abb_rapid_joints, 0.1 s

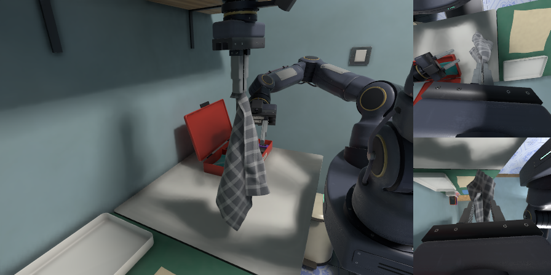R joints 38 64 72 113 -31 39 -59, 374 52 214, -18 85 -50, -98 -21 0, 38. L joints -77 7 -60 95 -13 87 4, 367 180 377, 0 -1 -100, 24 97 -1, 3. Torso joints 537. Base. Camera 190 631 451, 47 -81 -36, -87 -49 -4
T_ROB_R: MoveAbsJ [37.6,64.3,72.3,112.9,-31.1,38.9,-58.7], vmax, fine, tool0;
T_ROB_R: g_MoveTo 37.7;
T_ROB_L: MoveAbsJ [-76.9,6.8,-59.8,95.4,-12.9,87.1,4.1], vmax, fine, tool0;
T_ROB_L: g_MoveTo 3.0;
Set_torso [536.5];
Set_base [0.0,0.0,0.0];

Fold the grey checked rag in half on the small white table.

T_ROB_R: MoveAbsJ [35.1,66.1,71.6,110.1,-31.2,40.8,-59.8], vmax, fine, tool0;
T_ROB_R: g_MoveTo 43.7;
T_ROB_L: MoveAbsJ [-76.8,6.9,-59.9,95.3,-12.8,87.1,3.9], vmax, fine, tool0;
T_ROB_L: g_MoveTo 5.9;
Set_base [0.0,-0.1,0.0];
